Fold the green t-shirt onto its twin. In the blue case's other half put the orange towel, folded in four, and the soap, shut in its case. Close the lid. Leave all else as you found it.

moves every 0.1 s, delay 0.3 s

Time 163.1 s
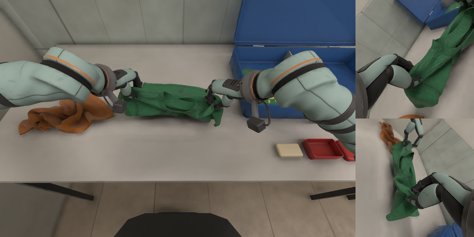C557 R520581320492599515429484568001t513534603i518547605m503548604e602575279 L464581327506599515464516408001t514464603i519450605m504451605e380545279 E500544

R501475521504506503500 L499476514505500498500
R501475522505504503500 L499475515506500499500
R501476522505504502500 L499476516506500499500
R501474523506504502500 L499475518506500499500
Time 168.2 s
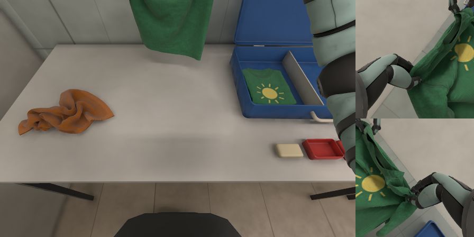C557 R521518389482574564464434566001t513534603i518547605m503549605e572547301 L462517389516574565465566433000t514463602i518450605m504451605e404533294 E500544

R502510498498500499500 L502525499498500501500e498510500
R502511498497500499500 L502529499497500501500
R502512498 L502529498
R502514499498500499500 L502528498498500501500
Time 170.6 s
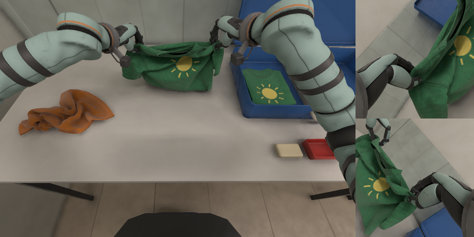C557 R522568355486590540451458577001t513534603i518547605m503549605e593578285 L463574360513591540466542416000t514464603i517450605m504452605e387557283 E500544

R500519477495498498500 L501516481496499500500
R500519477495498498500 L501517481496500501500
R500520477496497498500 L500517481496500501500
R500519477496497497500 L500517481496499501500
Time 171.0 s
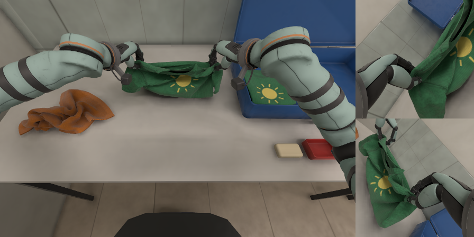C557 R522578344487593534447465577001t513534603i518547605m503549605e597582279 L463582352512593534466536413000t514464603i517450605m504452605e384560281 E500544

R500519477496497497500e504510490 L501516480496499501500
R500519477495496497500e504510489 L500517480496499501500m500507497
R500519477495496497500e505507489 L500516481496499502500
R500518478496497498500e505506489 L500515481496500502500
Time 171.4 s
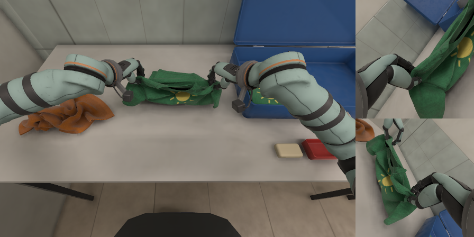C557 R522589333490596527443472577001t513534603i518547605m503549605e600586274 L464592342510595528467530411000t514464603i517450605m504452605e383563278 E500544

R500518478496497498500e505507489 L501516481496500501500
R500518479496497497500e504506490 L500516481496499501500
R500517480496496497500e504505490 L500514482496499502500
R500516480496496498500e503505490 L501514483496500502500
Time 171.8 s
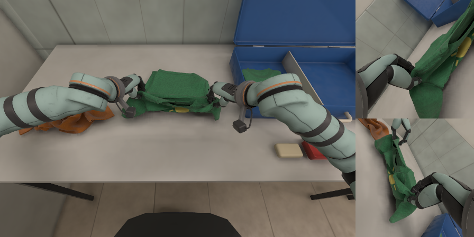C557 R522597324492597521438479576001t513534603i518547605m503549605e602589269 L463599335508597523467525409000t514464603i517450605m503452605e382566276 E500544

R501515481496497498500e503506491 L501514483496500501500
R501515482496497498500 L500514483496500501500
R500516482496496498500 L500514483496500501500e500504498
R500517482496496498500 L500514483496500501500
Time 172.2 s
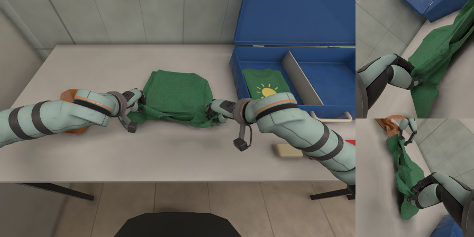C557 R523605315494599515433485573001t513534603i518547605m503549605e604592264 L464606327506598518467519407000t514464603i517451605m503452605e382569275 E500544

R500516482496496498500 L500514483496500502500
R500514483496496498500 L500513484496500502500
R500513486496496499500 L500511486497500501500
R500509490497497499500 L500508489498500501500
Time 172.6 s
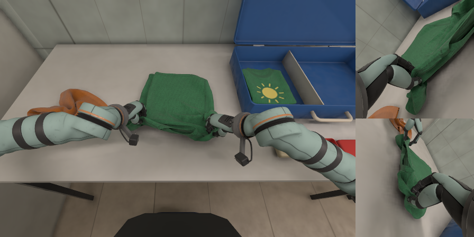C557 R523613307497600509429492570001t513534603i518547605m503549605e605594259 L464613320504599512467512406000t514464603i517451605m503452605e381572273 E500544

R500505493 L500505492498500501500
R500502495
hold
hold
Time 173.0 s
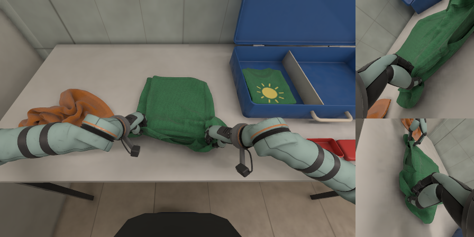C557 R523618302499600504425496566001t513534603i518547605m503549605e606595256 L464618314502600507467507406000t514464603i517451605m503452605e382574272 E500544

hold
hold
L500499499
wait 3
R500499499500499500500t501512495i499492496m500497498 Lt501489495i500510496m500504498
Rt500499499i499502499m500505500 Lt499502500i500499499m500495500
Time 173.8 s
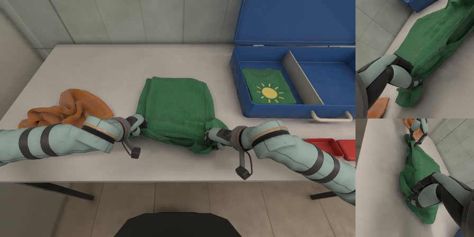C557 R523619301499600504425496566001t513534603i518547605m503549605e606595256 L464618314502600507467507406000t514464603i517451605m503452605e382574272 E500544

Rt500485502i500513501m500513501 Lt499516501i500489500m500487500
Rt500481502i500516501m500514501 Lt499520502i500486501m500487501
Rt500481502i500515501m500511501 Lt499520502i500486501m500488501
Rt500490500i500507500m500505500 Lt499511500i500493500
Lt500504500m500497500
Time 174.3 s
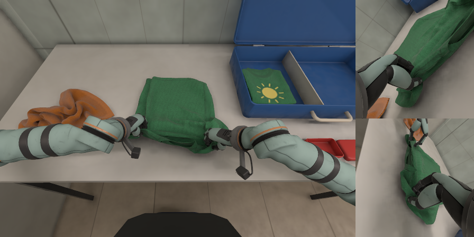C557 R523619301499600504425497566014t513528604i518553605m503556605e606595256 L464618314502600507467507406013t513471603i518446605m503445605e382574272 E500544

hold
hold
hold
R500497500 L500497499
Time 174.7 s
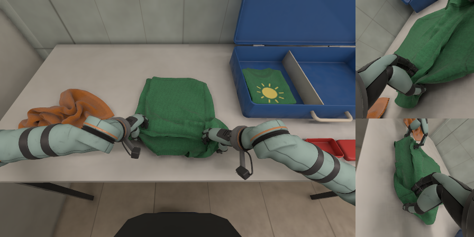C557 R523619301499600504425497566036t513515604i518564605m503564605e606595256 L464618314502600507467507406036t513485604i518436605m503436605e382574272 E500544

R500494500499500500500 L500494499
R500490499499499499500 L499489499
R501486499499498499500 L499485498
R502483499498498499500 L498484497
R502482499 L498483498
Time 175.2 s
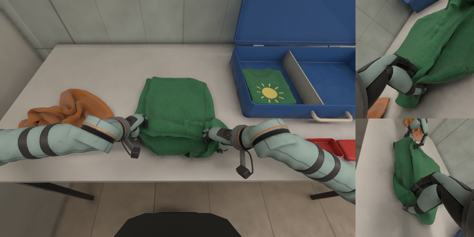C557 R523617301499600503424498565036t513515604i518564605m503564605e607593258 L463616314502600507467507406036t513485605i518436605m503436605e381573273 E500544

R506480501498499499500 L495480499499501500500
R513478505498499499500 L489478500498502500500
R520477508498500498500e513478501 L483477501498503501500
R526476511498500498500 L478476502497505502500
